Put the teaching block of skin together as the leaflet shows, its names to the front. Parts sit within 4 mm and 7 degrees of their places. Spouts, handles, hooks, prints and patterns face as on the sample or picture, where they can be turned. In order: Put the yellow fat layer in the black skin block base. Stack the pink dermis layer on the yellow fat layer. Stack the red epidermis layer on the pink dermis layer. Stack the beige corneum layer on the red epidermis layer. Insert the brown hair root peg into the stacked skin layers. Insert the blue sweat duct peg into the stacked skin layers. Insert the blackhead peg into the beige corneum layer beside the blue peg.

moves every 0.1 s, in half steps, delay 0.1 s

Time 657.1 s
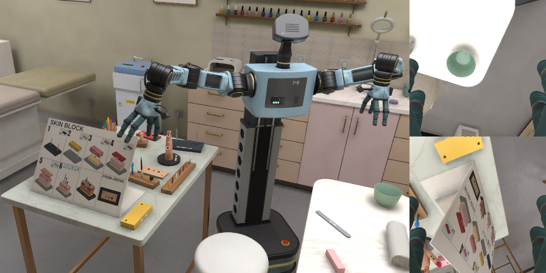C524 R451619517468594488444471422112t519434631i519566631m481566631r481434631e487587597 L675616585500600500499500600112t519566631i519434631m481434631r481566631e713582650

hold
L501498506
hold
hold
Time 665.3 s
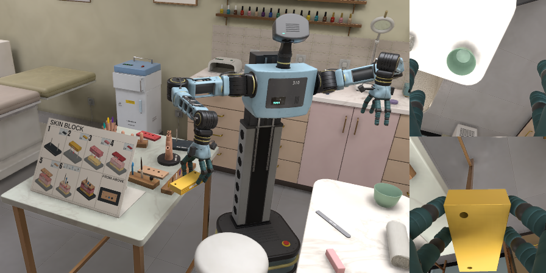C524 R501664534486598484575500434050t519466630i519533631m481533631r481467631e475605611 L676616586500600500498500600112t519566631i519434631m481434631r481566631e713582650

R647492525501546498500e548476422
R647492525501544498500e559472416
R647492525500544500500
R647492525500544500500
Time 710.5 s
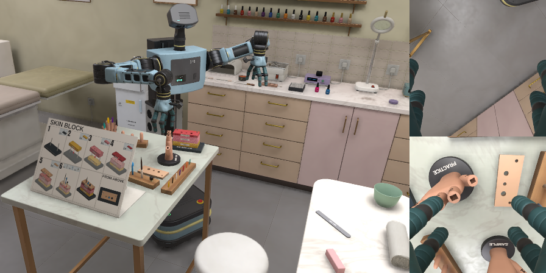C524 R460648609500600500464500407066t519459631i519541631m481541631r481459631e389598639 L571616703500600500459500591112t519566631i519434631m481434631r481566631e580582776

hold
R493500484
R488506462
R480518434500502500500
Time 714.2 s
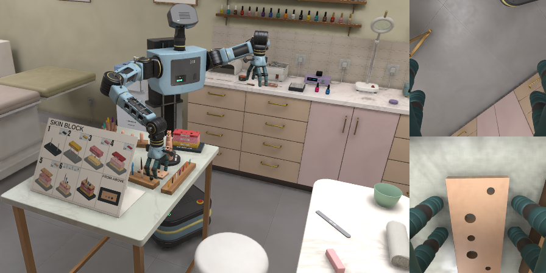C524 R454695591500600500459500409065t519459631i519541631m481541631r481459631e398609634 L571616703500600500459500591112t519566631i519434631m481434631r481566631e580582776

Rt500505500i500495500m500495500r500505500
Rt500504500i500495500m500495500r500505500
Rt500501500i500499500m500495500r500505500
Ri500499500m500499500r500501500
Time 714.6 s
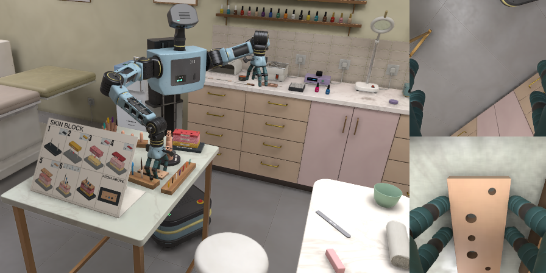C524 R454694591500600500459500409054t519466631i519536631m481536631r481465631e398609634 L571616703500600500459500591112t519566631i519434631m481434631r481566631e580582776

Rt500512497i500484497m500484497r500515497
Rt500521494i500469492m500470492r500529492
Rt500524492i500464488m500464488r500535488
Rt500520495i500468491m500469491r500529491
Rt500517496i500472493m500472493r500524493
Rt500515497i500475494m500475494r500521495
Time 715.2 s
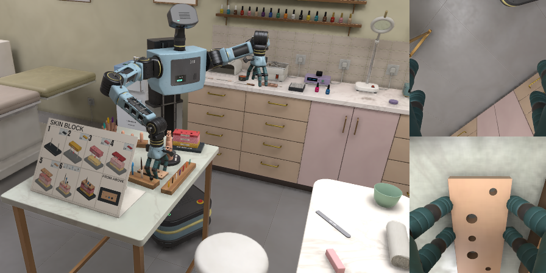C524 R454695591500600500459500409050t519469630i519535631m481535631r481468631e398609634 L571616703500600500459500591112t519566631i519434631m481434631r481566631e580582776

Rt500513498i500477495m500477495r500519496
Rt500512498i500478496m500479496r500518496
R499490502i500479496m500480496r500517496
R498474499t500512498i500480496
R498446499m500481496r500516497
R498418496i500481496
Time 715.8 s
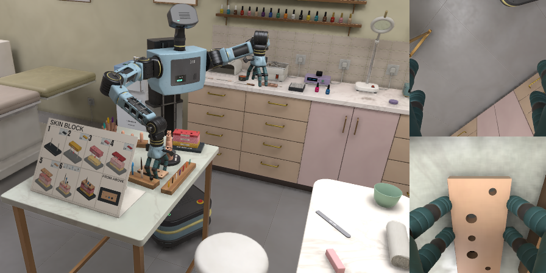C524 R454693591500600500459500409050t519468631i519535631m481535631r481468631e398608634 L571616703500600500459500591112t519566631i519434631m481434631r481566631e580582776

R497394498500496500500
R496382500500492500500
R495378504500482500500e482466510
R494380510500470500500
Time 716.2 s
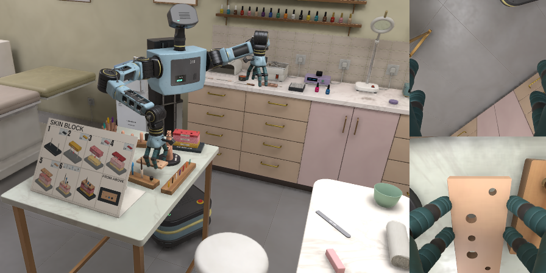C524 R454679590500600500461500408050t519468631i519535631m481535631r481468631e394605635 L571616703500600500459500591112t519566631i519434631m481434631r481566631e580582776

R495386520500462500500
R492394532499458502500
R493410538500462500500
R493430538502470501500
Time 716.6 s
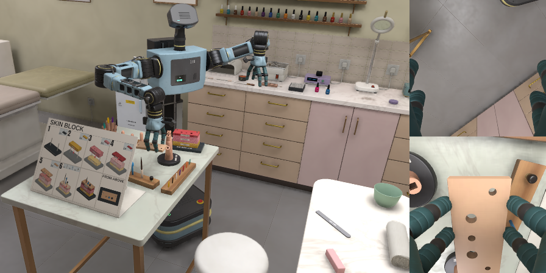C524 R453660592501600499478499402050t519468631i519535631m481535631r481468631e390601638 L571616703500600500459500591112t519566631i519434631m481434631r481566631e580582776

R495454530502480501500
R496476518
hold
R500496504
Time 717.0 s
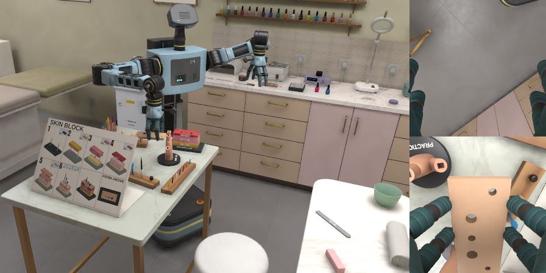C524 R452651597501600499492499400050t519468631i519535631m481535631r481468631e387600639 L571616703500600500459500591112t519566631i519434631m481434631r481566631e580582776

hold
hold
R500496514500486500500
R500496526500472500500
R500496538500460500500
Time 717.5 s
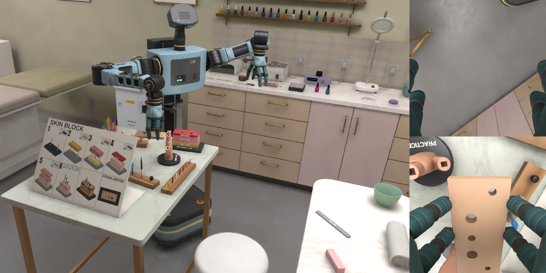C524 R452651598500600500496500400050t519468631i519535631m481535631r481468631e387600639 L571616703500600500459500591112t519566631i519434631m481434631r481566631e580582776

R501496543500454500500
R500496545500450500500
R501496548502448501500
R501496548501448503500
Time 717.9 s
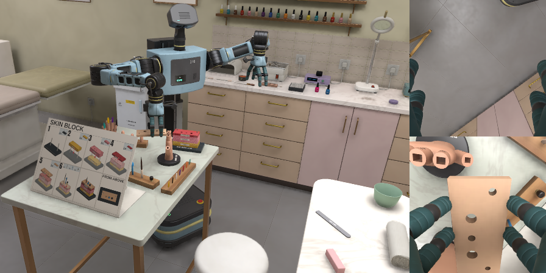C524 R452650605501600500522499402050t519468631i519535631m481535631r481468631e385600641 L571616703500600500459500591112t519566631i519434631m481434631r481566631e580582776

R501496548501450503500
R501496548500450500500
R501496548500450500500
R501496548500448500500
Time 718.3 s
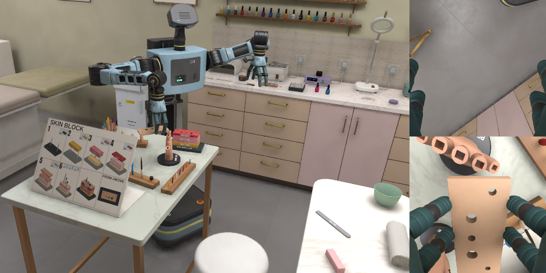C524 R453650612500600500549500413050t519468631i519535631m481535631r481468631e383601642 L571616703500600500459500591112t519566631i519434631m481434631r481566631e580582776

R502496546500448500500
R504498547502450501500
R505498545502450501500
R507498546502450501500
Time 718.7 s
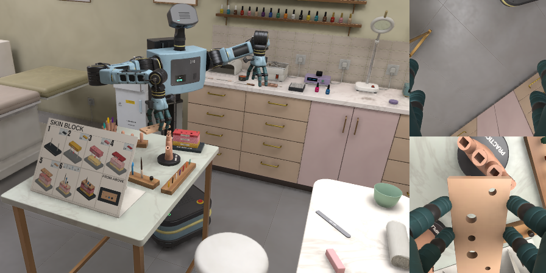C524 R453650620500600499572500430050t519468631i519535631m481535631r481468631e381602644 L571616703500600500459500591112t519566631i519434631m481434631r481566631e580582776

R509498546500450500500
R511498547500450500500
R512498545500448500500
R513500543500448500500
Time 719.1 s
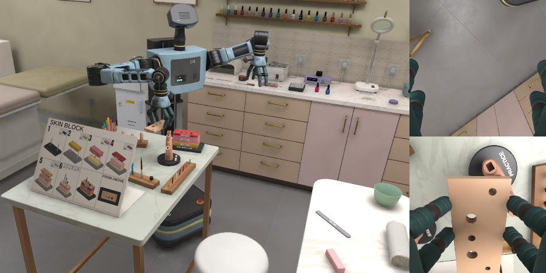C524 R455650628500600499590500457050t519468631i519535631m481535631r481468631e381602644 L571616703500600500459500591112t519566631i519434631m481434631r481566631e580582776

R515500544500448500500e509490496
R518500544500450500500
R519500542500450500500
R520500540500450500500
